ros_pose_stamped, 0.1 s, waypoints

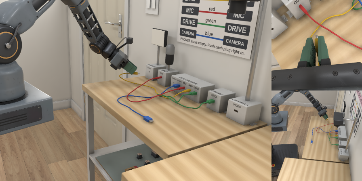R 636 31 883, 58 -55 -60, -69 -73 0, 10. Base. Camera -178 -873 1207, 64 69 -33, 74 -67 3
pose: {position: {x: 0.6359, y: 0.0306, z: 0.8832}, orientation: {x: 0.832, y: -0.330, z: 0.414, w: 0.165}}
gripper: {position: 0.0096}
base: {forward: 0.0000, left: 0.0000, turn_left: 0.000}

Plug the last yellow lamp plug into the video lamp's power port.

pose: {position: {x: 0.6724, y: 0.0638, z: 0.8818}, orientation: {x: 0.873, y: -0.199, z: 0.434, w: 0.101}}
gripper: {position: 0.0000}
base: {forward: 0.0002, left: 0.0000, turn_left: 0.001}
